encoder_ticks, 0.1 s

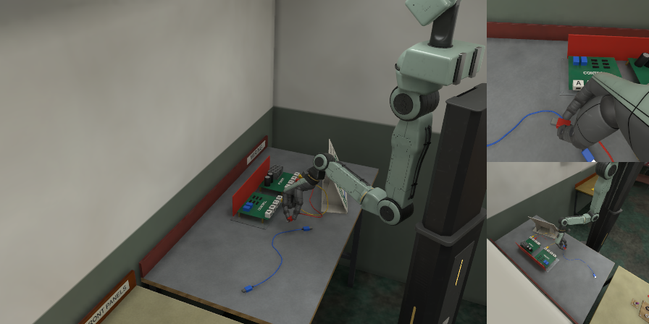R joints 1 -5 110 23 -84 8, 469 114 93, -30 42 -86, 95 8 -29, 3, tips 19 40 148, 21 72 150, 8 54 76, -13 51 67. Torso joints 765. Base. Camera -627 1315 1221, 67 -57 -48, -66 -75 -1
2065,1987,3296,2309,1091,2134,3,19,40,148,21,72,150,8,54,76,-13,51,67,765,0,0,2048

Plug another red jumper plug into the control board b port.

2042,1960,3329,2240,1138,2235,0,20,48,146,22,63,147,8,54,76,-13,51,68,765,0,0,2048
